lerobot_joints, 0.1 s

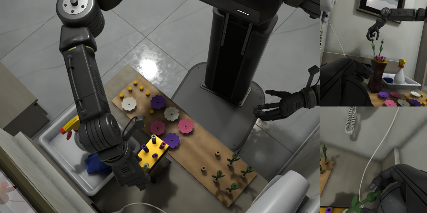R joints 86 13 -90 62 98 -66 -4, 584 17 1069, -27 -10 -96, 55 80 -24, 32, tips 13 18 104, 20 63 105, 4 64 104, -8 34 56, -18 33 50. L joints -55 12 22 116 121 -62 -60, 196 201 925, 15 -87 -47, -91 6 -40, 81, tips 13 11 103, 17 -89 104, 3 -90 106, -11 -90 102, -24 -88 86. Torso joints 832. Base. Camera 687 201 1912, -29 -25 -92, -52 85 -6
{"right_j1.pos": 86.4, "right_j2.pos": 13.2, "right_j3.pos": -89.8, "right_j4.pos": 62.3, "right_j5.pos": 98.3, "right_j6.pos": -65.5, "right_j7.pos": -4.5, "right_grip.pos": 40, "right_thumb_x.pos": 12.9, "right_thumb_y.pos": 18.5, "right_thumb_z.pos": 103.9, "right_index_x.pos": 19.5, "right_index_y.pos": 62.7, "right_index_z.pos": 104.8, "right_middle_x.pos": 3.6, "right_middle_y.pos": 63.7, "right_middle_z.pos": 104.2, "right_ring_x.pos": -8.3, "right_ring_y.pos": 33.6, "right_ring_z.pos": 55.9, "right_little_x.pos": -17.9, "right_little_y.pos": 32.7, "right_little_z.pos": 50.2, "left_j1.pos": -55.3, "left_j2.pos": 12.4, "left_j3.pos": 21.9, "left_j4.pos": 115.9, "left_j5.pos": 121.5, "left_j6.pos": -61.7, "left_j7.pos": -60.3, "left_grip.pos": 100, "left_thumb_x.pos": 12.5, "left_thumb_y.pos": 10.6, "left_thumb_z.pos": 102.9, "left_index_x.pos": 17.4, "left_index_y.pos": -89.0, "left_index_z.pos": 104.3, "left_middle_x.pos": 2.9, "left_middle_y.pos": -90.0, "left_middle_z.pos": 105.5, "left_ring_x.pos": -10.8, "left_ring_y.pos": -89.7, "left_ring_z.pos": 102.5, "left_little_x.pos": -23.5, "left_little_y.pos": -88.0, "left_little_z.pos": 85.7, "t1.pos": 832.2, "forward.pos": 0.0, "left.pos": 0.0, "turn_left.pos": 0.0}

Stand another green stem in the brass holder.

{"right_j1.pos": 86.4, "right_j2.pos": 13.2, "right_j3.pos": -89.8, "right_j4.pos": 62.3, "right_j5.pos": 98.3, "right_j6.pos": -65.5, "right_j7.pos": -4.5, "right_grip.pos": 43, "right_thumb_x.pos": 12.6, "right_thumb_y.pos": 15.4, "right_thumb_z.pos": 104.1, "right_index_x.pos": 20.0, "right_index_y.pos": 63.1, "right_index_z.pos": 104.8, "right_middle_x.pos": 4.8, "right_middle_y.pos": 63.4, "right_middle_z.pos": 104.8, "right_ring_x.pos": -8.3, "right_ring_y.pos": 33.6, "right_ring_z.pos": 56.0, "right_little_x.pos": -18.2, "right_little_y.pos": 32.7, "right_little_z.pos": 49.6, "left_j1.pos": -55.3, "left_j2.pos": 12.4, "left_j3.pos": 21.9, "left_j4.pos": 115.9, "left_j5.pos": 121.5, "left_j6.pos": -61.7, "left_j7.pos": -60.3, "left_grip.pos": 100, "left_thumb_x.pos": 12.6, "left_thumb_y.pos": 11.3, "left_thumb_z.pos": 102.8, "left_index_x.pos": 17.3, "left_index_y.pos": -89.2, "left_index_z.pos": 104.2, "left_middle_x.pos": 2.9, "left_middle_y.pos": -90.2, "left_middle_z.pos": 105.5, "left_ring_x.pos": -10.7, "left_ring_y.pos": -89.7, "left_ring_z.pos": 102.5, "left_little_x.pos": -23.6, "left_little_y.pos": -87.9, "left_little_z.pos": 85.9, "t1.pos": 832.2, "forward.pos": -0.2, "left.pos": -0.2, "turn_left.pos": 0.0}
